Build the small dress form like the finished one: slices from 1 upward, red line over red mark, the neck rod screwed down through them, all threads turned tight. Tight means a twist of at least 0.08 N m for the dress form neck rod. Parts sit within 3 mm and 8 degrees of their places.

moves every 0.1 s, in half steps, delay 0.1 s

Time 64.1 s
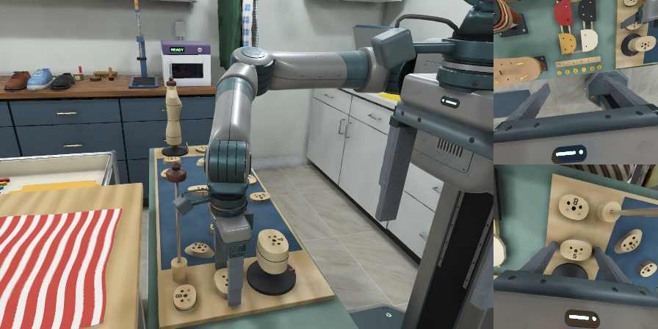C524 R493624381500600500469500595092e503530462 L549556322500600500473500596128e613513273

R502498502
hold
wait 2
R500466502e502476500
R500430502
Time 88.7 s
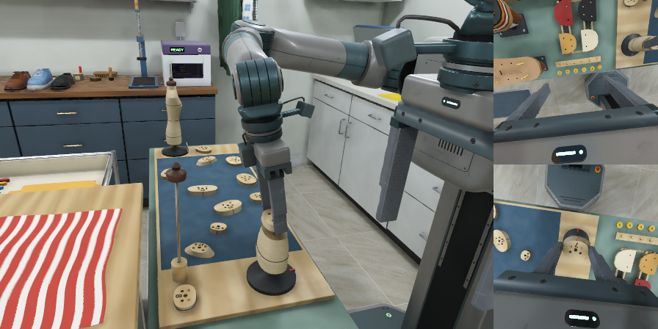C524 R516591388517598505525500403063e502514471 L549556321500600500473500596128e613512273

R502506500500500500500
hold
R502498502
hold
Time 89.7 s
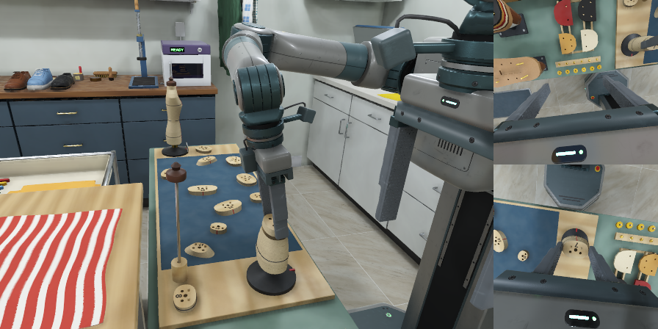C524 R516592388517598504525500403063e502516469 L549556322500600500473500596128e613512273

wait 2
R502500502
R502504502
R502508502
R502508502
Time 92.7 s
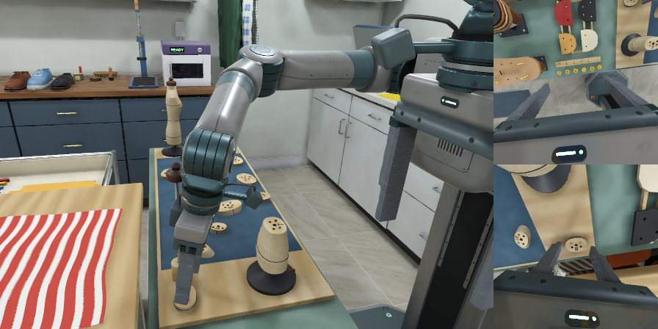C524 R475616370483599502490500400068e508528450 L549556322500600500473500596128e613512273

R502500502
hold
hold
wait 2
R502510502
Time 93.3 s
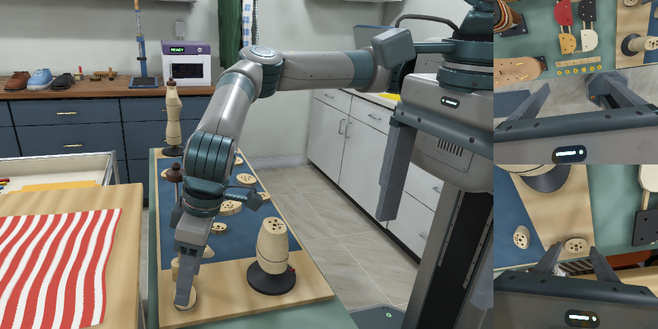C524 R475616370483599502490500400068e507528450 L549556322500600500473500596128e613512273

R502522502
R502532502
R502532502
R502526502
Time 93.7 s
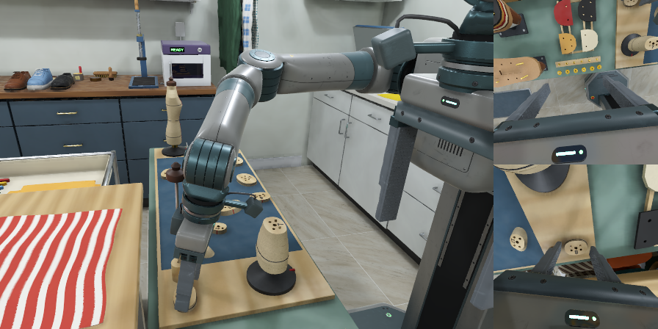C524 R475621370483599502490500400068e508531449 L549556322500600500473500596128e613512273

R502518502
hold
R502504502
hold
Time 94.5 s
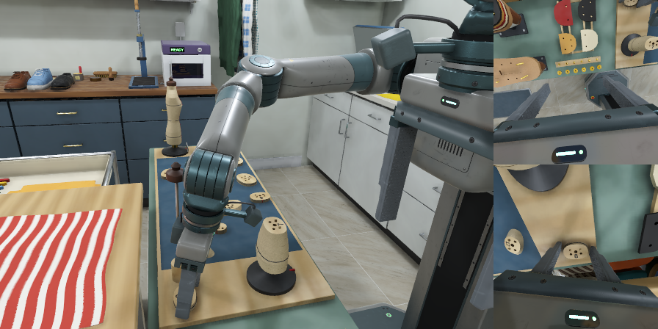C524 R475624370483599502491500400068e508533449 L549556322500600500473500596128e613512273

hold
hold
R502496502
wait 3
R502464498500516500500
R502430496500538500500e510462477 Le498500500
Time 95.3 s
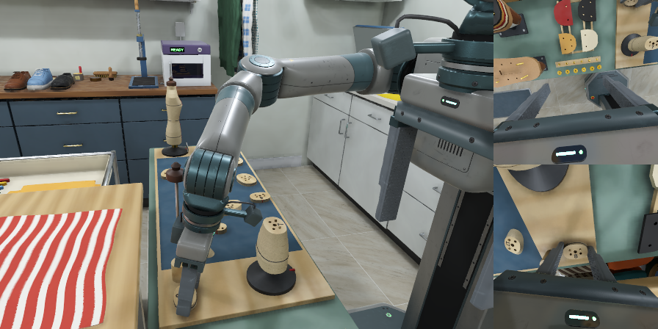C524 R475623370483599502490500401057e508533449 L549556322500600500473500596128e613512273

R510402495500572500500e517448463
R520400501500600500500e521444459
R536412507500622500500e523452464
R547426513500630500500e518462467
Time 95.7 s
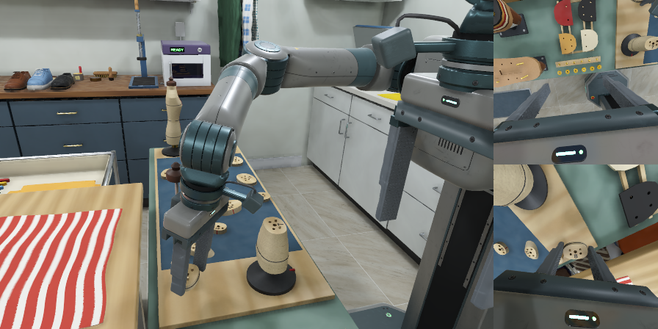C524 R477608369485599508450500413057e510525445 L549556322500600500473500596128e613512273

R557440518502634500500e516470479
R565452521502634500500e509478489
R569462523500634500500e502476504
R571464523500634500500e495480516
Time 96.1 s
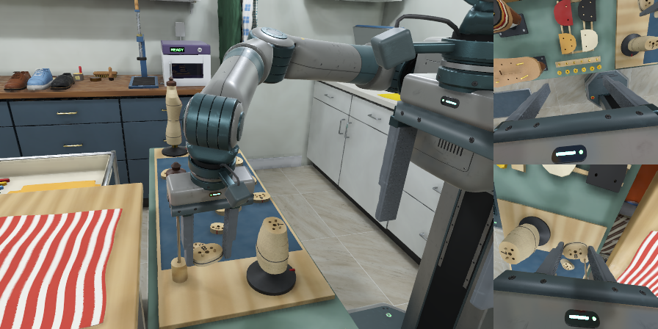C524 R486599372495599517403500474057e512518442 L549556322500600500473500596128e613512273

R566464525500634498500e492472528
R566462525500634498500
R564458527500634498500
R564454529500632498500e484460561
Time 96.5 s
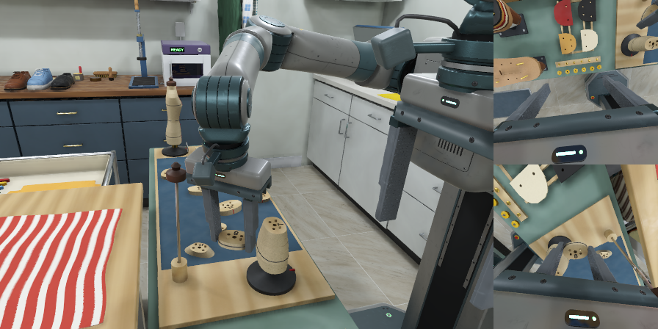C524 R499592376509599514419499559057e510511449 L549556322500600500473500596128e613512273

R564452537500630498500e485446573
R565454543500626498500e488440581
R563478549500606498500e488452579
R555504548500580498500
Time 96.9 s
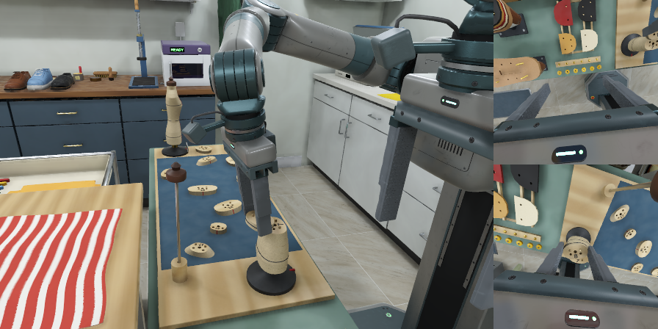C524 R508585381516599505472499596057e508503459 L549556322500600500473500596128e613512273

R539522539500546498500
R524524528500522500500
R513516515
hold
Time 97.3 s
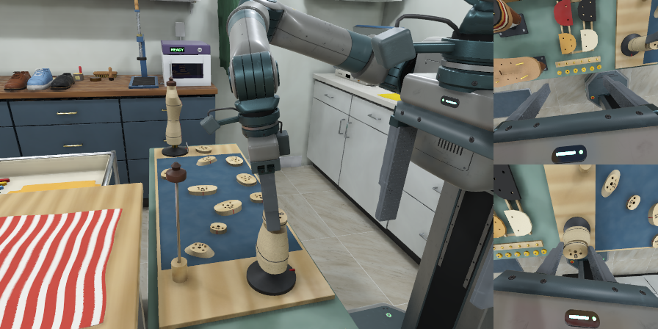C524 R515589387517599500500500600057e506499469 L549556322500600500473500596128e613512273

hold
hold
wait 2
R502502504
R500506504498502500500
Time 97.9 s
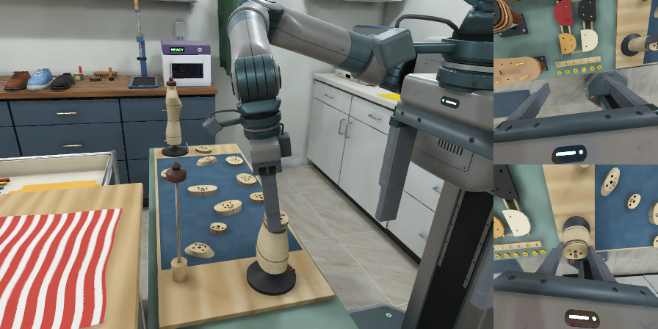C524 R515589388517599500500500600057e506499470 L549556322500600500473500596128e613512273

R500508504
R500508502
R502508502
R502508502
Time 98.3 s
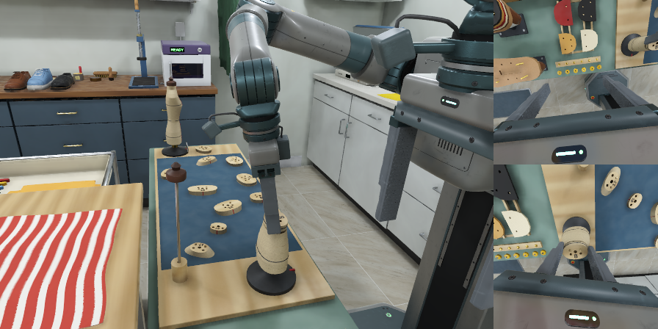C524 R515591388517598500501500600057e505501470 L549556322500600500473500596128e613512273

hold
hold
R502500502500500500515
hold
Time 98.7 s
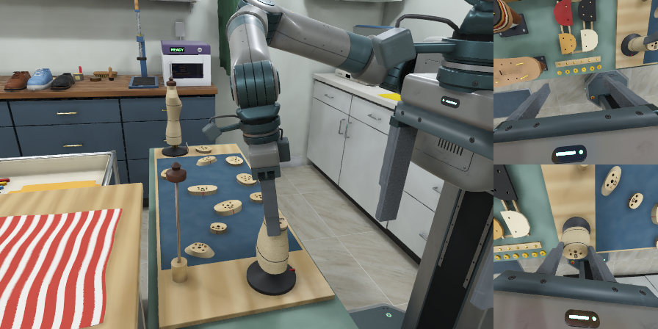C524 R515591388517598500501500600071e505501470 L549556322500600500473500596128e613512273

hold
hold
R502494504
R496470506
R491442515500498500500
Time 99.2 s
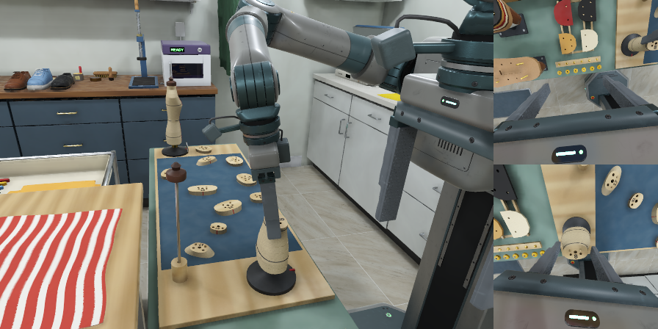C524 R515591388517598500501500600072e505501470 L549556322500600500473500596128e613512273

R490436549500496502500e505462548
R495454592500494504500e500462586
R503488633500490506500e496476618
R505516653499486508494e497488632
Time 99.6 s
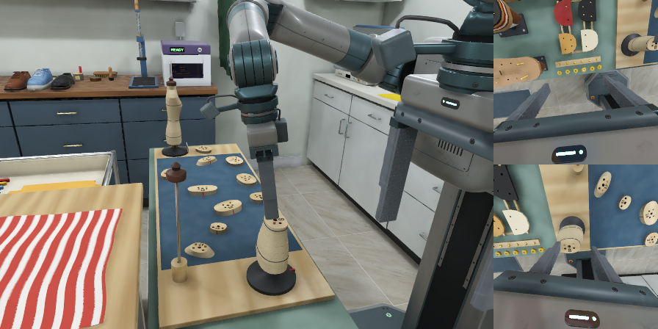C524 R513583397516599500498500600072e506494483 L549556321500600500473500596128e613512273

R509536659499484508500
R511544657499482510493
R513548655499482510500
R513550655499480510500e518520636
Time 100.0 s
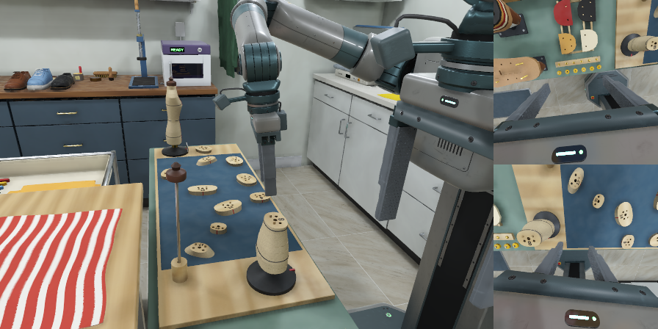C524 R514589423510599500489501599061e506495507 L549556322500600500473500596128e613512273

R513556655499482510500
R511560653499482510500
R506572645499484510500
R496584634499486508500
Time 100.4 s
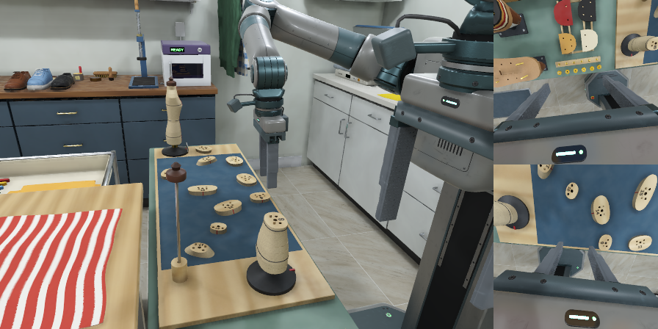C524 R516598449504600500478501598061e512501532 L549556322500600500473500596128e614513273

R488586609500490506500e530562590
R484578581502492504500e521562570
R484558551e511554541
R488540529e506548528
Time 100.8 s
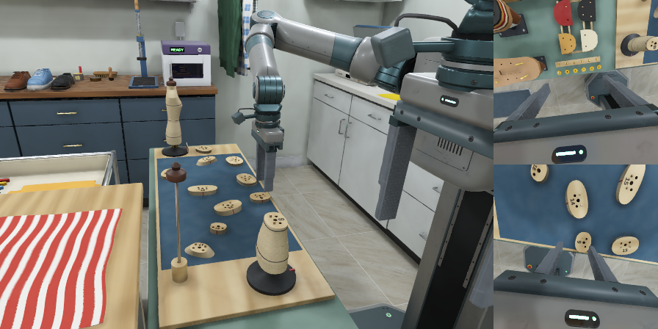C524 R515611466501600499472501596061e516509544 L549555322500600500473500596128e613512273

R493520514
hold
hold
hold
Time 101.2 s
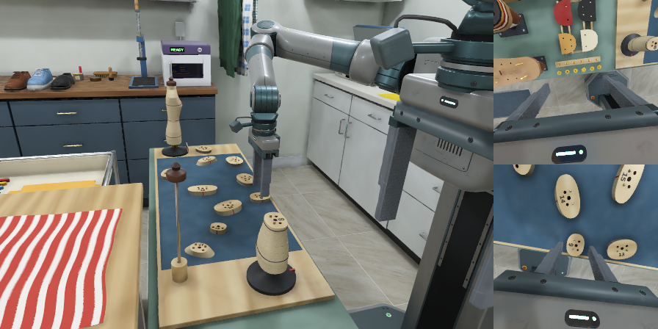C524 R513616470500600500471500596061e517515548 L549556322500600500473500596128e613513273

hold
hold
hold
R502498498
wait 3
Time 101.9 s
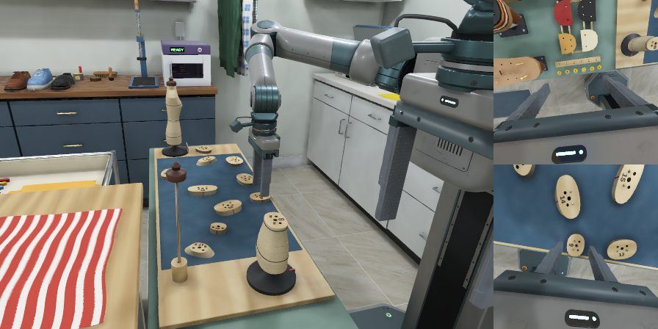C524 R513616469500600500471500596061e516515547 L549556322500600500473500596128e613513273

hold
R502512500
R502524500
R502534502
R502534502
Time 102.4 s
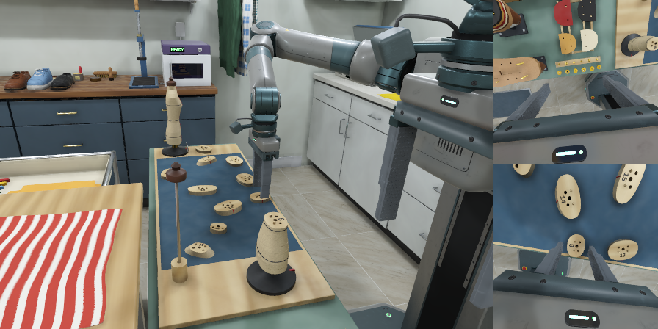C524 R513619469500600500471500596061e516517547 L549556322500600500473500596128e613513273

R502526502
R502518500
hold
R500504500
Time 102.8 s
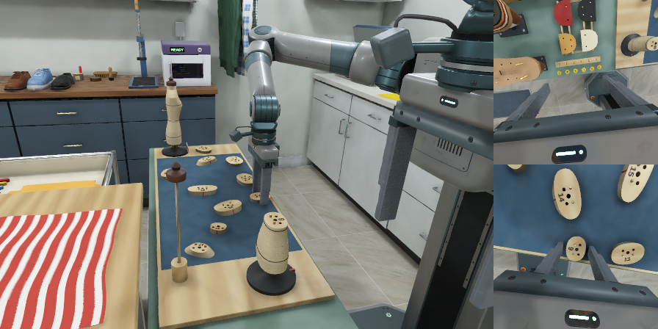C524 R513623469500600500471500596061e515520546 L549556322500600500473500596128e613513273

hold
R502500502498500500479
hold
hold
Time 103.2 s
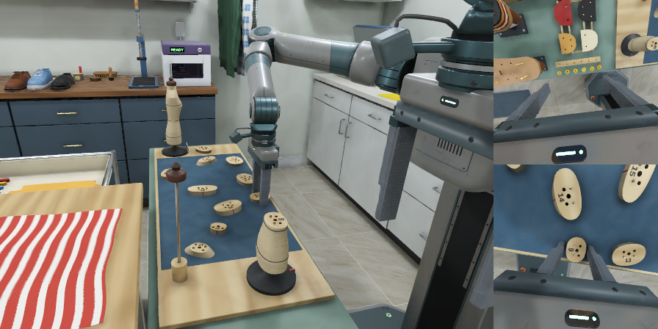C524 R513624469500600500471500596044e515520547 L549556322500600500473500596128e613513273

R502498500500500500500
hold
hold
hold
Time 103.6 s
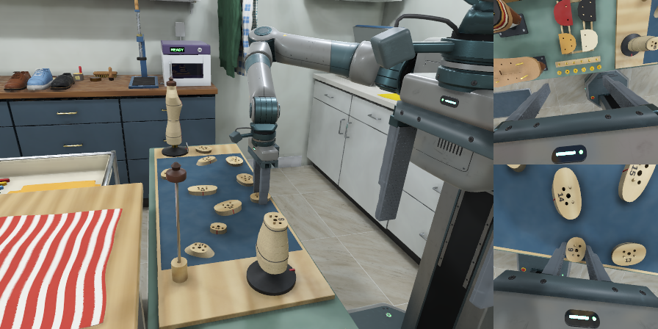C524 R513624469500600500471501596044e515520546 L549556322500600500473500596128e613513273

R502462496500496500500
R503422486500490500500
R503386460500472500500e496428474
R505376432500454500500e484420443
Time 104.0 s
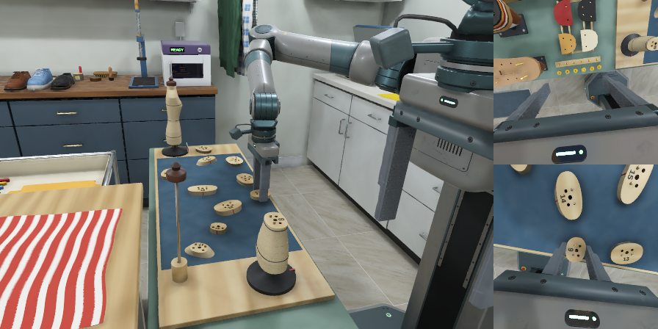C524 R513619468500600499469501595044e516517547 L548556322500600500473500596128e613513273

R505388400502434500500e467422403
R507408376500422500500e460438383
R508432360500414500500e456454363
R509444352498410500500e460466357
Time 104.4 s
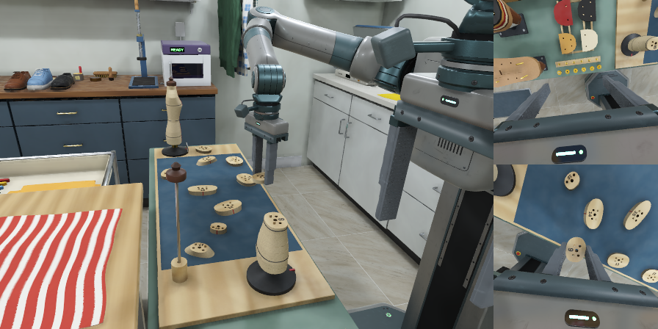C524 R513600454500600500440500580044e512504534 L549556322500600500473500596128e613512273

R509452352498408500500e466476353
R509454352498406500500
R508454352498408500500
R509454348498412502500
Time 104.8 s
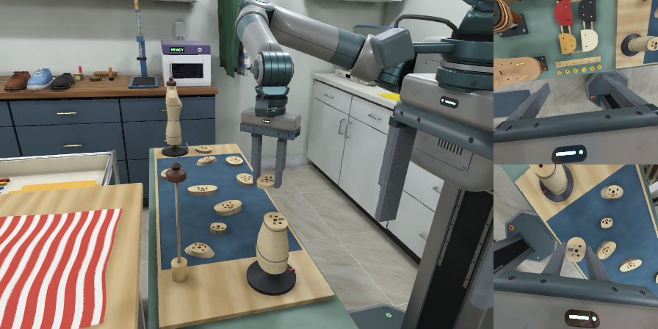C524 R515590425501600501405501531044e505498503 L549556322500600500473500596128e613512273

R509456346498422502500e496500355
R509464348498432502500e504502356
R509482368498450500500e509508372
R507504396498468502500
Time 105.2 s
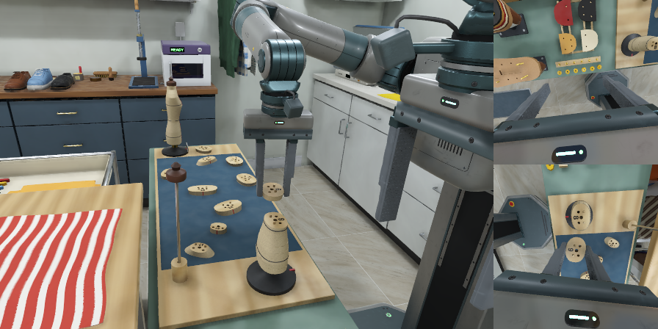C524 R516583399501600501401501486044e505498478 L549556322500600500473500596128e613512273

R505518436
R502522470
R501516492
R500508502500500500500
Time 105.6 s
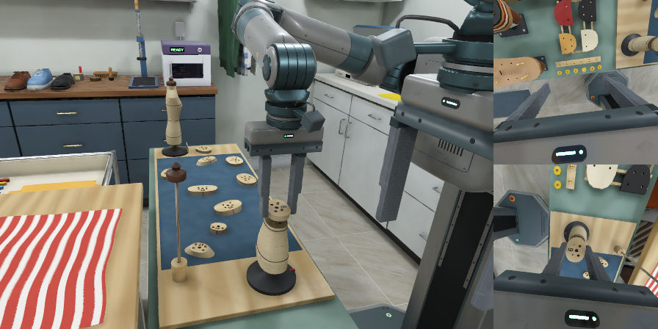C524 R516586387500600500403500476044e505501470 L549556322500600500473500596128e613512273

hold
hold
hold
hold
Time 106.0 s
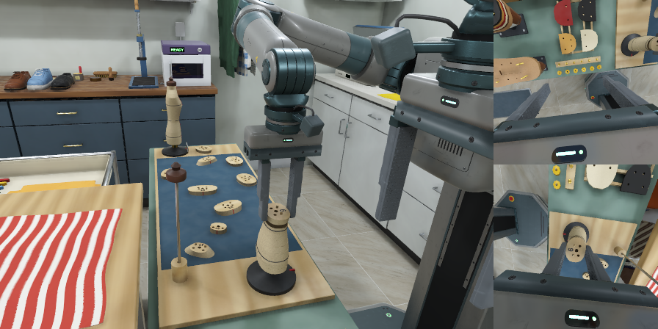C524 R516587387500600500403500476044e505501470 L549556322500600500473500596128e613512273

hold
R502498504
R502498506
hold
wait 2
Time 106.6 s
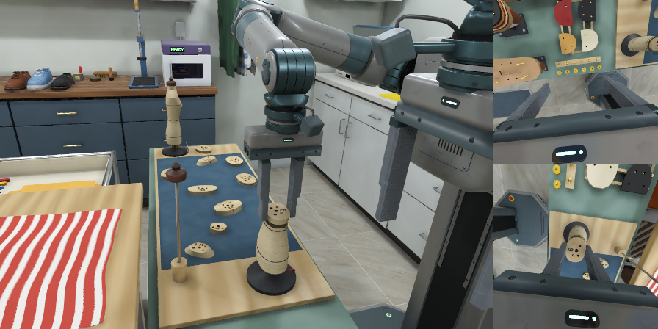C524 R516587388500600500403500476044e505501470 L549556322500600500473500596128e613512273

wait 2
R502502500498500500500
R502504500
R502508502
R500508502
R502508502
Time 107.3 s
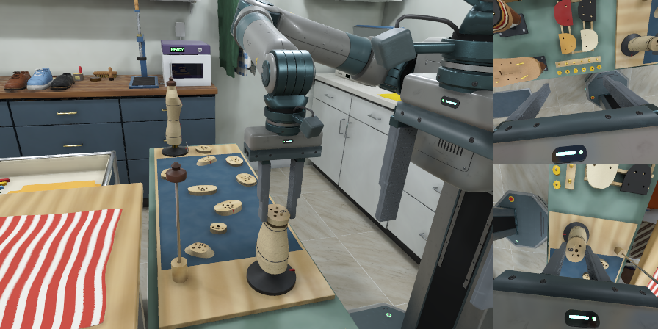C524 R516588388500600500403500476044e505502470 L549556322500600500473500596128e613512273

R502506502
hold
hold
R502500502500500500514
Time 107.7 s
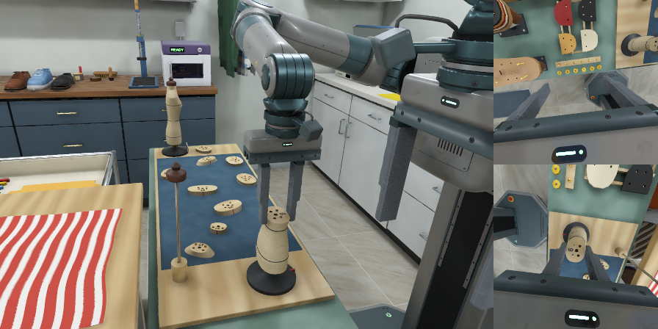C524 R516589388500600500403500476044e505503470 L549556322500600500473500596128e613512273

hold
hold
hold
R499484514
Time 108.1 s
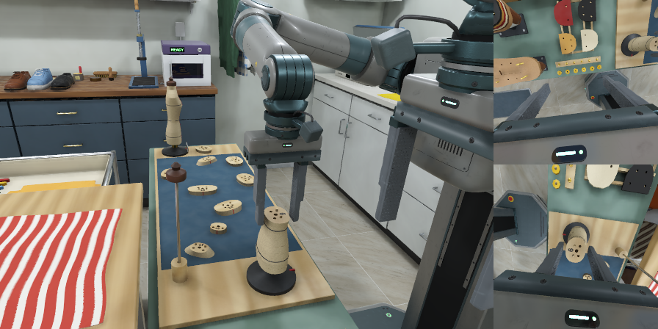C524 R516589388500600500403500476058e505503470 L549556322500600500473500596128e613512273

R494458534
R479444567
R459450601500504500500e495474604
R441472628500506500500e493488628
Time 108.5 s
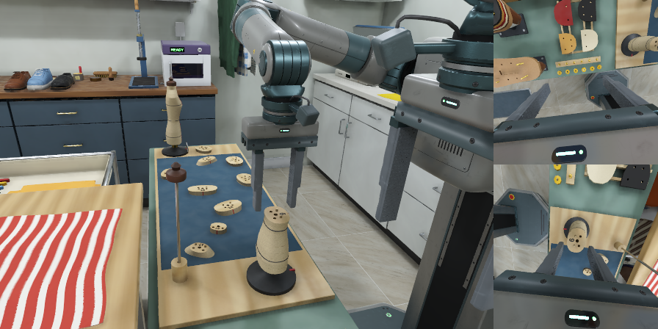C524 R513582396500600500403500476058e504499480 L549556322500600500473500596128e613512273

R428494639500508500500e496502636
R426512641500510500500e499520632
R422522637500512500500e505526629
R422528635502514500500e509528623
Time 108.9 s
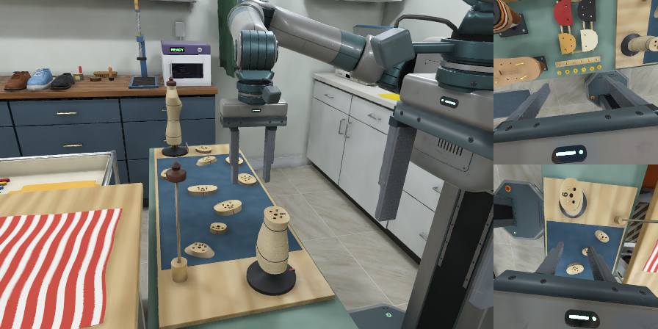C524 R500583420500600499402500482058e504501504 L549556322500600500473500596128e613512273

R420530635502514500500e514532615
R418532635502514500500e518532610
R416532634502514500500e521536602
R414532632500516500504e524534592
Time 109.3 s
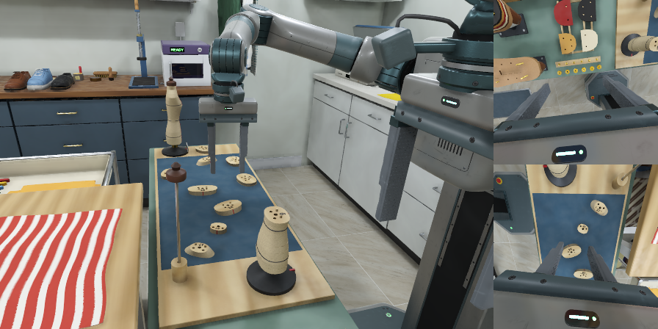C524 R486588442500600499401500490058e507506524 L549556322500600500473500596128e614512273

R415532630500516500500e524534582
R413534630500516500500e525532574
R413534628502514502500
R411534628502514502500
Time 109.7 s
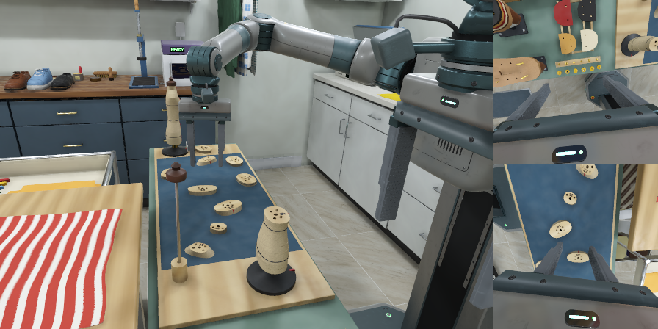C524 R471594464501600499400501499062e512511538 L549556322500600500473500596128e614512273

R409534626502514502500
R409536624500514502500e512530531
R409540622500512502500
R407546618502512502500
